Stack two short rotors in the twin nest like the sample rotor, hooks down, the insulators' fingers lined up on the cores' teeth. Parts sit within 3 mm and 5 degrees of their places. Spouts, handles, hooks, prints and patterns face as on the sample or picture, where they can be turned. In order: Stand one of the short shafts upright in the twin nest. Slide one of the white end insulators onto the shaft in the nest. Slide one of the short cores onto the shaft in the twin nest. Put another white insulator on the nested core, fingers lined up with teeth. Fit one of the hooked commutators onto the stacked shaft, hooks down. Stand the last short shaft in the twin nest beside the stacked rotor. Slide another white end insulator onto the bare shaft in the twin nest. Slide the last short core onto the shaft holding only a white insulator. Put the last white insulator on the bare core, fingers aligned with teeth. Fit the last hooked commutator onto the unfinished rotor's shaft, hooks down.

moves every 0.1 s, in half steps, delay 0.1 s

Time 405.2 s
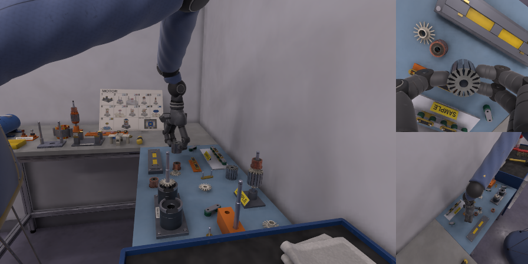C516 R480582473501600500439500579038t500470658i515530660m485531660e492450369

R504434409498498501500e510456408
R505436406498498501500e507458405
R505436406498496501500e503460403
R506436403e500462400
R505438402498498501500e499466398
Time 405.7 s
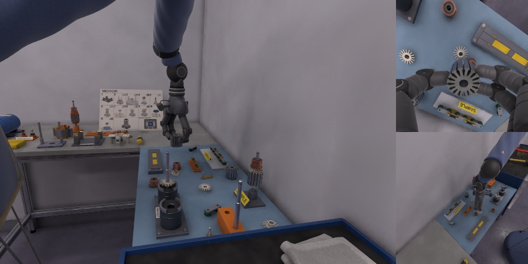C516 R482565448500600501436500577038t500470658i515530660m485531660e493438342

R505442402498498501500e496470397
R507444401498498501500e492472397
R506446399497496499500e488478394
R506450399e486482395
R504460404498498501500e486490400
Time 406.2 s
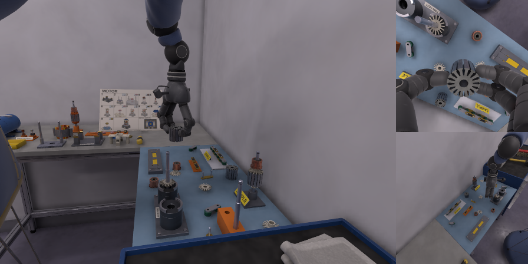C516 R484551421501600501434500575038t500470658i515530660m485531660e491431313

R505472415e490496411
R503486434e492502435
R501496457
R499498480
hold
